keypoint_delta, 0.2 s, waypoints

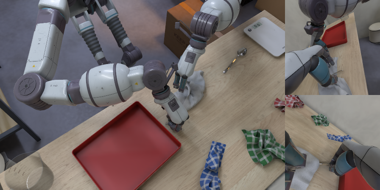R 122 915 407, -3 100 3, 61 4 -79, 0, tips 21 46 153, 25 63 154, 6 58 149. L 164 881 581, 0 100 0, 37 0 93, 41, tips 21 -27 153, 30 -89 155, 6 -89 154. Base. Camera 1790, 0 87 50, 100 0 0

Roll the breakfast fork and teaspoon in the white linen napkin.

R500500500500500500500500500t498531487i504482491m501488493 L502513500503501509495501489t500505500i500494500m500494500 B501500500
